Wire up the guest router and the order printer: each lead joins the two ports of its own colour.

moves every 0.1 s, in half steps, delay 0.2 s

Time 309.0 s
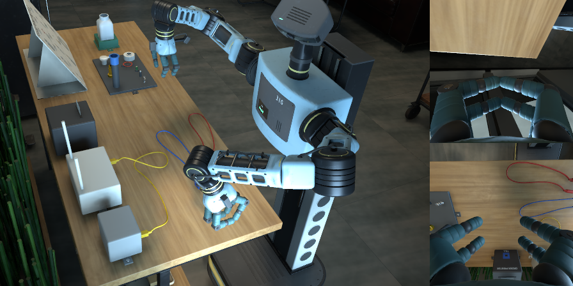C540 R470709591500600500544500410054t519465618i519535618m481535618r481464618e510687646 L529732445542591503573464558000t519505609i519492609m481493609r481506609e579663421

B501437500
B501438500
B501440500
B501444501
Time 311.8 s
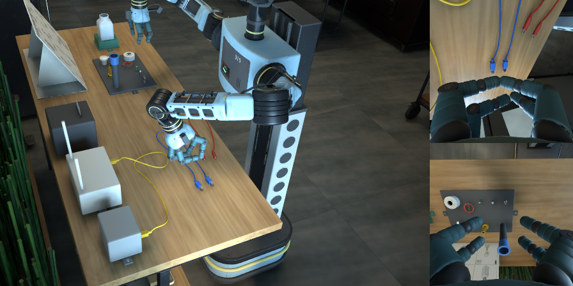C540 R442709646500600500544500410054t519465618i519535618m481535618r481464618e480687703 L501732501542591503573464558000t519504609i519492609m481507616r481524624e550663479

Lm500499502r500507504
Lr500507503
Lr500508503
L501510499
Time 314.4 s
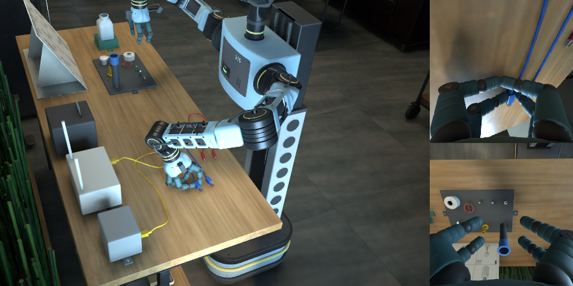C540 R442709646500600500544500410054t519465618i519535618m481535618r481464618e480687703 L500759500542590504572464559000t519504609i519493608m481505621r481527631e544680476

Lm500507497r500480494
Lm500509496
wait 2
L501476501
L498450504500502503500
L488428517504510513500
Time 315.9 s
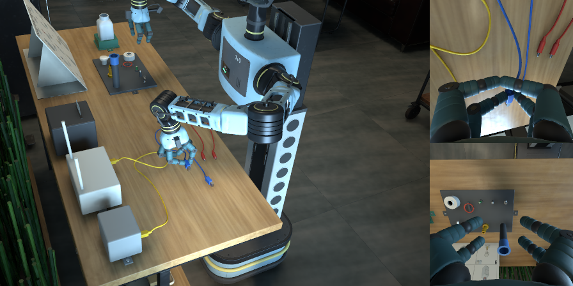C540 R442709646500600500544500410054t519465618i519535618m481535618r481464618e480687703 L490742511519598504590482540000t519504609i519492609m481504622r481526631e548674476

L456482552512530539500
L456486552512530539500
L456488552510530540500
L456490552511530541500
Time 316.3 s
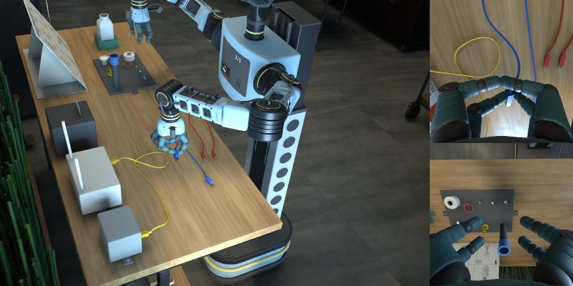C540 R442709646500600500544500410054t519465618i519535618m481535618r481464618e480687703 L482738520498600508597500523000t519504609i519492609m481504622r481526631e548673476

L456490552511530541500e499508499
L456492552513530540500e494512500
L456492552512530539500e493514498
L456494552512532539500e493516498
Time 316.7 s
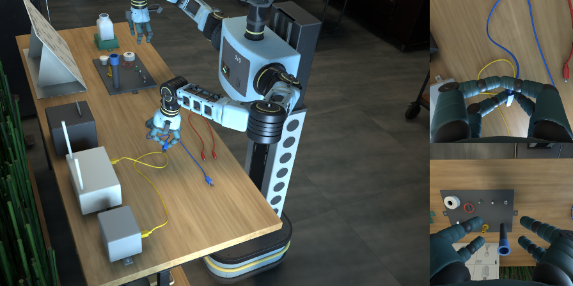C540 R442709646500600500544500410054t519465618i519535618m481535618r481464618e480687703 L474736528478596516597521507000t519504609i519492609m481504622r481526631e548675475

L456494552512532539500e490520498
L455494551511530541500e487522501
L455492551511530541500e489520500
L455494551511530541500
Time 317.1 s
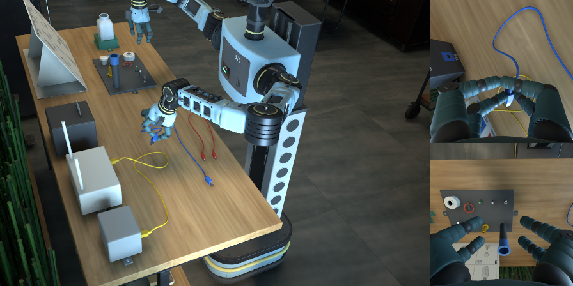C540 R442709646500600500544500410054t519465618i519535618m481535618r481464618e481687703 L466735538462588527591542492000t519504609i519492609m481504622r481526631e547677476

L455496551512530539500
L455500551512530539500
L455504551512530539500
L455508551511530541500
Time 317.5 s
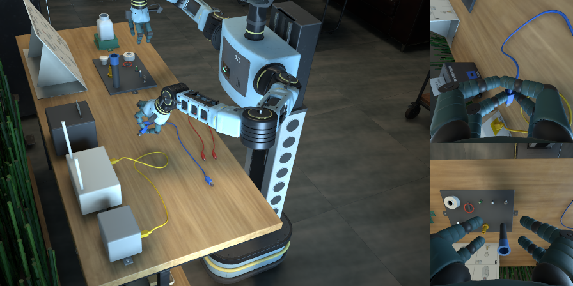C540 R442709646500600500544500410054t519465618i519535618m481535618r481464618e480687703 L457734546449576540577561481000t519504609i519492609m481504622r481526631e544680476

L455512551511530541500
L453516549511530541500
L453520549510530540500
L449526548510530540500
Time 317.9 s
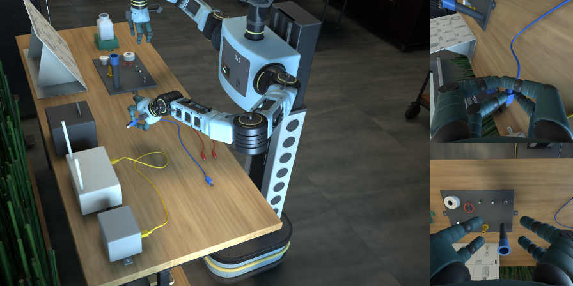C540 R442709646500600500544500410054t519465618i519535618m481535618r481464618e480687703 L449734555442561554557578473000t519504609i519492609m481504622r481526631e539686477

L445532544510528537500
L440548524509522530500
L436558502506514521500
L442550485
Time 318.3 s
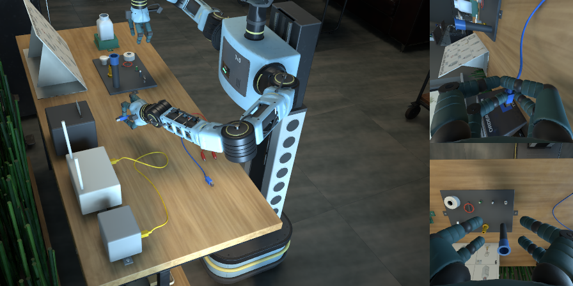C540 R442709646500600500544500410054t519465618i519535618m481535618r481464618e480687703 L441737564441545567534589470000t519504609i519492609m481504622r481526631e533698481

L454534480
L472516485
L486506491
hold
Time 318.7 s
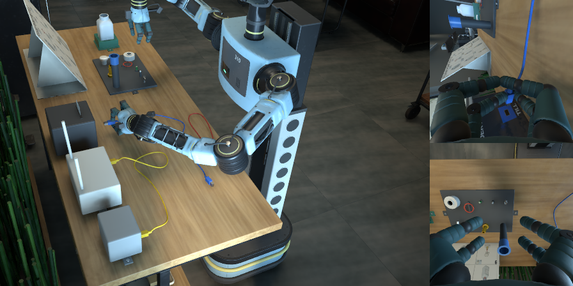C540 R442709646500600500544500410054t519465618i519535618m481535618r481464618e481687703 L431745564442538572523593470000t519504609i519492609m481504622r481526631e530714488

hold
hold
hold
hold
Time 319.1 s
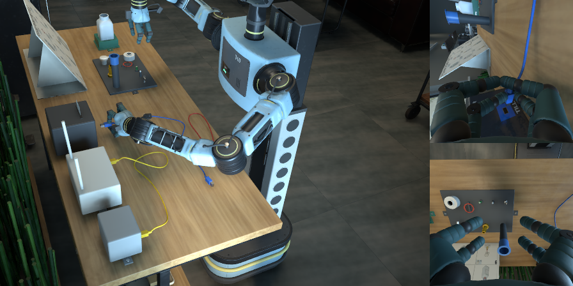C540 R442709646500600500544500410054t519465618i519535618m481535618r481464618e481687703 L429746563442538572523593471000t519504609i519492609m481504622r481526631e529716489

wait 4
L503498497
hold
hold
hold
L490500493503500503500
L481500488504500507500
L475502485
L478500488503500506500
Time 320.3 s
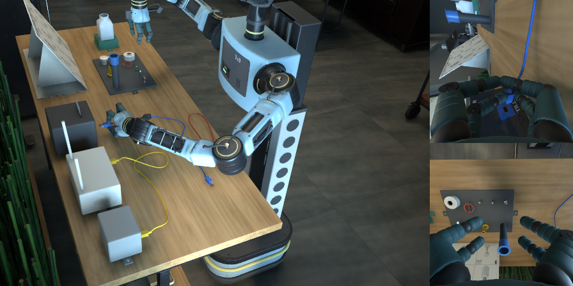C540 R442709646500600500544500410054t519465618i519535618m481535618r481464618e480687703 L428746562441537572523593471000t519504609i519492609m481504622r481526631e529716489

L485498490
L490498493
L492498494
L493498496
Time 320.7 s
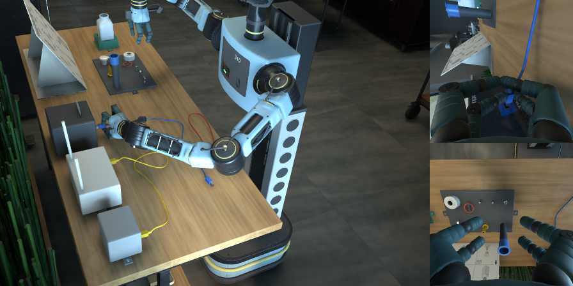C540 R442709646500600500544500410054t519465618i519535618m481535618r481464618e480687703 L424746560441534573520594472000t519504609i519492609m481504622r481526631e528719492

L496500496500498500500
L497500497
L497498497
L496498496
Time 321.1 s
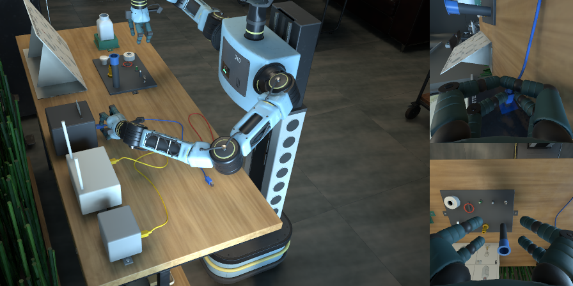C540 R442709646500600500544500410054t519465618i519535618m481535618r481464618e481687703 L422746560440534573520594473000t519504609i519492609m481504622r481526631e527720493

L496498496
L493498496
L493500496
L493500496
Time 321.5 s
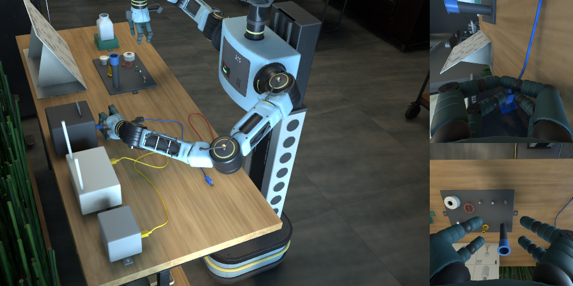C540 R442709646500600500544500410054t519465618i519535618m481535618r481464618e480687703 L422746559440534572520594473000t519504609i519492609m481504622r481526631e527720493

hold
L497498497
hold
hold
hold
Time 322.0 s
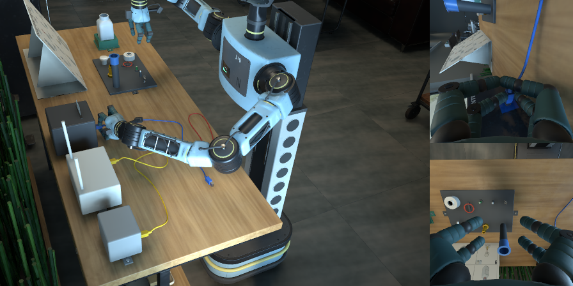C540 R442709646500600500544500410054t519465618i519535618m481535618r481464618e480687703 L421746559440534572520594473000t519504609i519492609m481504622r481526631e526720494

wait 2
Lt500499500i500499500m500504497r500514500
Lt500499500i500499500m500505495r500518500
Lt500500499i500501500m500506494r500519500
Lt500500499i500501500m500507494r500512499
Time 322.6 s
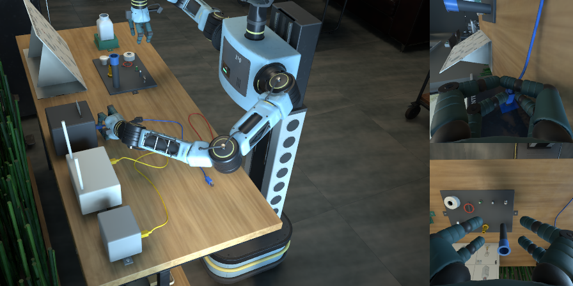C540 R442709646500600500544500410054t519465618i519535618m481535618r481464618e480687703 L421746559440534572520594473000t519504610i519491609m481505621r481530632e526720494

Lr500499500
Lm500506496r500494500
Lt500499500m500506497r500493500
Lm500505499r500495500
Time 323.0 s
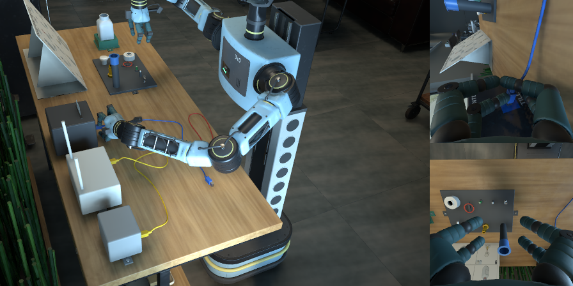C540 R442709646500600500544500410054t519465618i519535618m481535618r481464618e480687703 L420746559440534572520594472000t519505609i519491610m481507619r481542631e526720494

Lm500504500
Lm500503500
hold
Lm500502499
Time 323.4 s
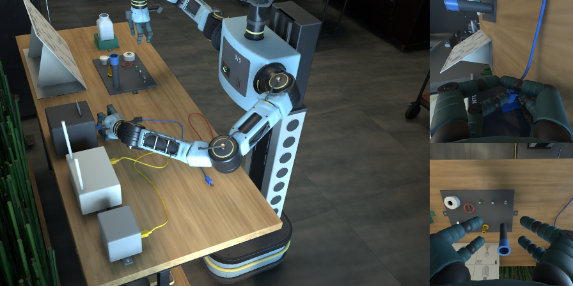C540 R442709646500600500544500410054t519465618i519535618m481535618r481464618e480687703 L421746559440534572520594472000t519505610i519491610m481507621r481537631e526720494

Li500501499m500501498
Lm500501497
L504500493497500500500t500514499i500487499m500476490r500488483e497488494
L510494488492500497500m500465483r500487480
L516490485483500494500t500515500m500465485r500490482
L517488489472500491500t500507500i500495500m500486493r500493486
L514488495465500489500m500499500r500497493
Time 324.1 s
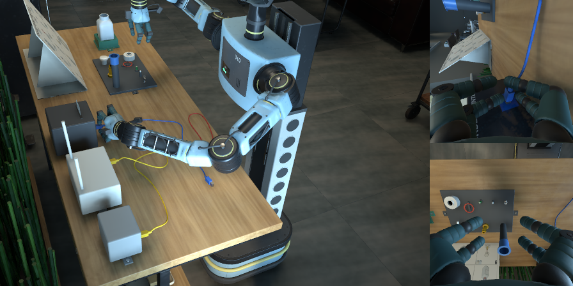C540 R442709646500600500544500410054t519465618i519535618m481535618r481464618e480687703 L421746558440536572521593471015t519514609i519483609m481490615r481528622e526718493

L513490499459500486500m500501503
L510490502458500485500r500500499
L508492503457498483500
L507494504455498484500e461416526
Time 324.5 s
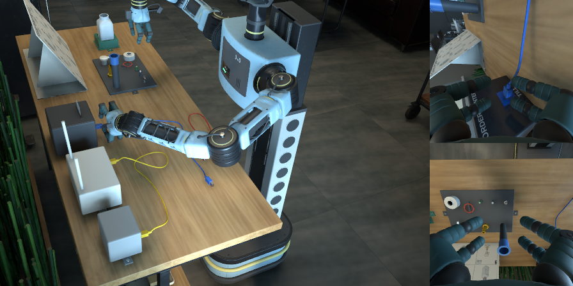C540 R442709646500600500544500410054t519465618i519535618m481535618r481464618e481687703 L423745557443551564526586455026t519521609i519479609m481477608r481521609e524707489

L505496506454498483500
L504498507454498483500
L503500509455498484500
L501502510454498486500
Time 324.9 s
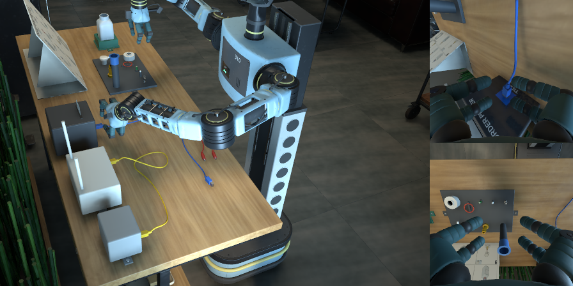C540 R442709646500600500544500410054t519465618i519535618m481535618r481464618e481687703 L424744558448570549533569436026t519521609i519479609m481478609r481522609e518693492

L501506510454498486500
L503510509455498484500
L503512509455500484500e461470575
L501516507455500484500e464474581
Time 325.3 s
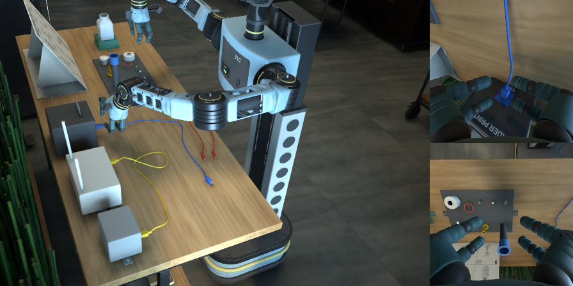C540 R442709646500600500544500410054t519465618i519535618m481535618r481464618e481687703 L424745559454584528539547421026t519521609i519479609m481478609r481522609e512685501

L501518504455498484500e465482585
L503520503457498486500e469496581
L503520500461498487500e474506574
L503522500469500491500e481512559
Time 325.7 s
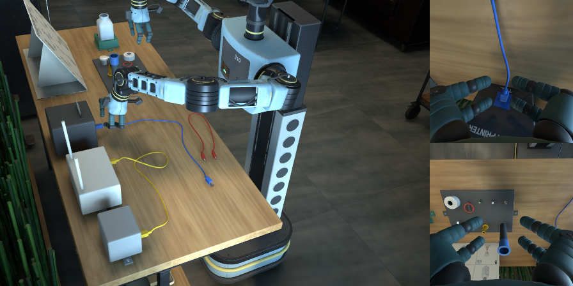C540 R442709646500600500544500410054t519465618i519535618m481535618r481464618e480687703 L424748560463593506542522412026t519521609i519479609m481478609r481522609e506680513

L502526496480500494500e487512542
L503524494489500497500e491514525
L502514496
hold
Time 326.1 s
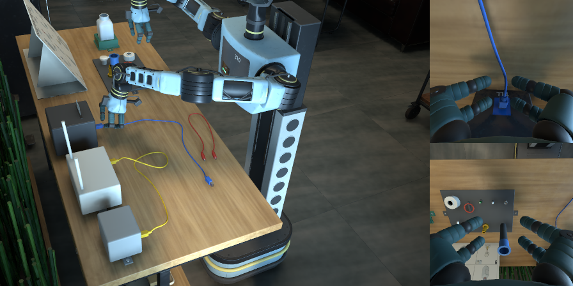C540 R442709646500600500544500410054t519465618i519535618m481535618r481464618e480687703 L424752559469594488544503410026t519521609i519479609m481478609r481522609e503681523

hold
hold
hold
hold
hold
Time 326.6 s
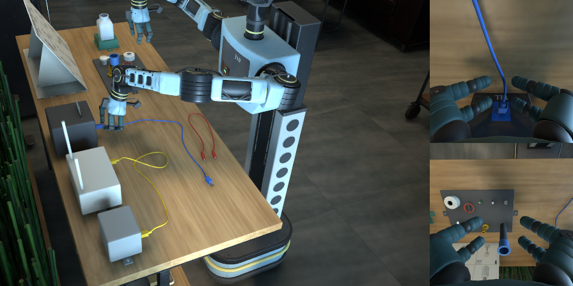C540 R442709646500600500544500410054t519465618i519535618m481535618r481464618e480687703 L424754559469594486544501410026t519521609i519479609m481478609r481522609e502682524

L504496499t500495500i500505500m500505500r500495501
L504494499
Lt500495500i500505500m500505500r500495500
Lt500495500i500505500m500505500r500495500
Lt500495500i500505500m500505500r500495500
Lt500495500i500505500m500505500r500495500
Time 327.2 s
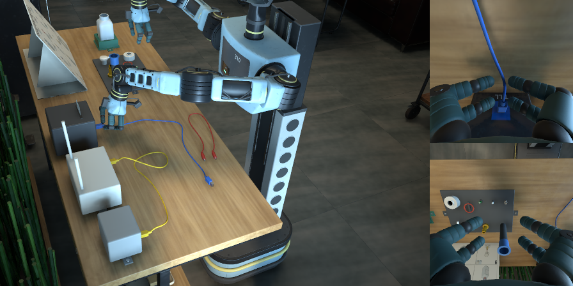C540 R442709646500600500544500410054t519465618i519535618m481535618r481464618e480687703 L424754559469594486544501410017t519516609i519483609m481483609r481517609e502682524

Lt500495500i500505500m500505500r500495500
Lt500495500i500505500m500505500r500495500
Lt500495500i500505500m500505500r500495500
Lt500495500i500505500m500505500r500499500
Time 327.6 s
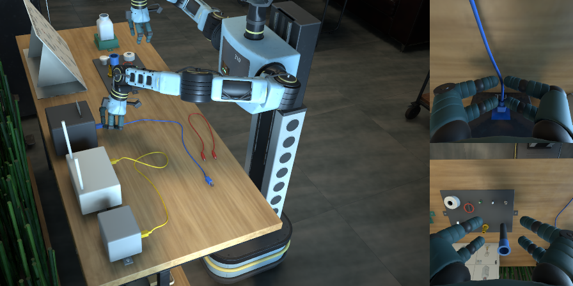C540 R442709646500600500544500410054t519465618i519535618m481535618r481464618e480687703 L424754559469594486544501410005t519510609i519489609m481489609r481512609e502682524

Lt500495500i500505500m500500499r500500499
Lt500494499i500506499
L501502499t500497497i500504497m500504497r500495497
L501506499t500494494i500509492m500510494r500490494
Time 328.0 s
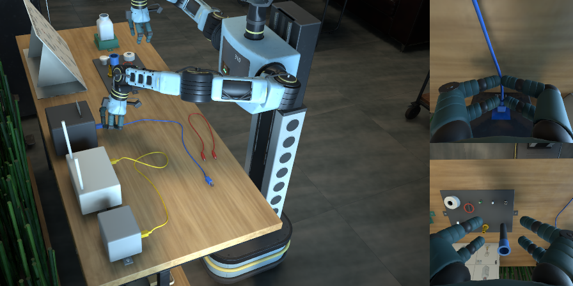C540 R442709646500600500544500410054t519465618i519535618m481535618r481464618e480687703 L424754559469594486544501410000t519506611i519492611m481490610r481511610e502682524

L500506497t500491491i500514488m500515490r500486490
L496506496t500490491i500515487m500516488r500484488
L492504494i500514488
L489502491
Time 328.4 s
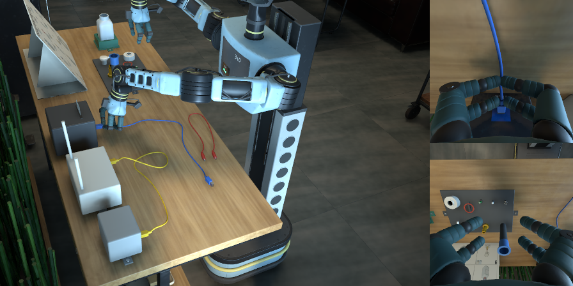C540 R442709646500600500544500410054t519465618i519535618m481535618r481464618e480687703 L424754559469594486544501410000t519505609i519493610m481490610r481511610e502682524

L488502490
L483502488
L483504488t500491493
L482504487
